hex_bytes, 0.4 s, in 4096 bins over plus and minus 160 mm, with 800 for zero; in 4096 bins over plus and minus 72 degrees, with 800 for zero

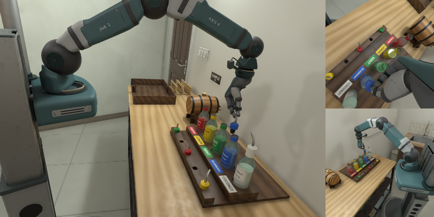R 297 272 640, 12 80 -59, -18 60 78, 0, tips 16 38 124, 17 56 126, 6 45 62. Base. Camera 540, 3 39 92, 100 -8 0

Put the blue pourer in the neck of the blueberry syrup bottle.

7A47CB82B80082D839FFF800800800800800800800800800800800800
